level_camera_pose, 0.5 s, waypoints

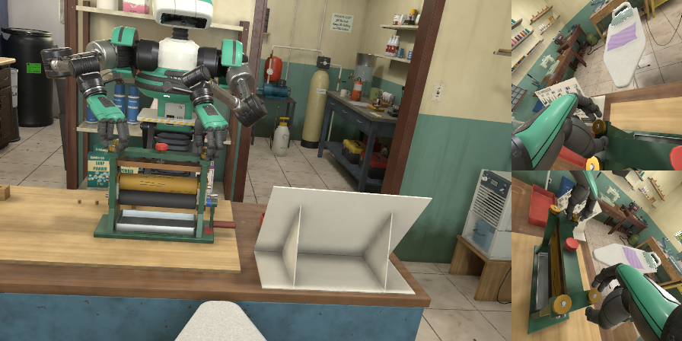R -348 353 1148, -1 100 -1, 84 1 -55, 37, tips 15 21 124, 24 73 125, 6 73 125, -10 40 62, -22 40 56. L -98 353 1180, 0 100 0, -62 0 79, 37, tips 15 -21 124, 24 -72 125, 6 -72 125, -10 -41 62, -22 -40 56. Base. Camera 630, 4 31 95, 99 -12 0
R413588537499600499584501445037t500500500i500500500m500500500r500500500l500500500 L475588545500600500438500579037t500500500i500500500m500500500r500500500l500500500 B500500500

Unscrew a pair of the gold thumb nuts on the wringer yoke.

R414588537500600500495500400031t500504501i499496501m500495500r500500504l501499504 L476588545500600500537500593031t500495500i499503500m500504500r500501504l501501503
